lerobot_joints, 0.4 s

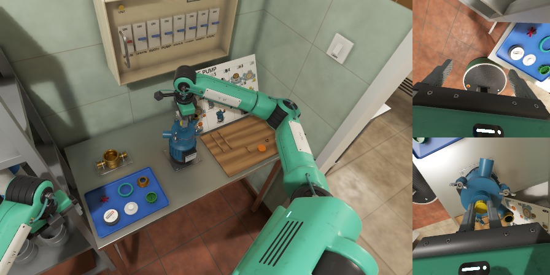R joints 75 56 -62 95 -97 106 156, 609 -377 230, 0 0 -100, 86 -51 0, 23. L joints 86 36 -82 97 -93 96 -119, 608 156 205, 0 0 -100, 0 -100 0, 110. Torso joints 634. Base. Camera 155 158 996, 34 -54 -77, -78 -62 9
{"right_j1.pos": 75.2, "right_j2.pos": 55.8, "right_j3.pos": -62.4, "right_j4.pos": 94.9, "right_j5.pos": -97.4, "right_j6.pos": 105.6, "right_j7.pos": 156.5, "right_grip.pos": 21, "left_j1.pos": 86.2, "left_j2.pos": 35.6, "left_j3.pos": -81.6, "left_j4.pos": 96.7, "left_j5.pos": -92.5, "left_j6.pos": 96.4, "left_j7.pos": -119.4, "left_grip.pos": 100, "t1.pos": 634.5, "forward.pos": 0.0, "left.pos": 0.0, "turn_left.pos": 0.0}

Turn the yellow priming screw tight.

{"right_j1.pos": 77.6, "right_j2.pos": 56.5, "right_j3.pos": -65.2, "right_j4.pos": 94.8, "right_j5.pos": -95.7, "right_j6.pos": 104.4, "right_j7.pos": 117.6, "right_grip.pos": 34, "left_j1.pos": 86.4, "left_j2.pos": 35.6, "left_j3.pos": -81.5, "left_j4.pos": 96.7, "left_j5.pos": -92.3, "left_j6.pos": 96.7, "left_j7.pos": -119.3, "left_grip.pos": 100, "t1.pos": 631.7, "forward.pos": -0.1, "left.pos": 0.0, "turn_left.pos": 0.0}
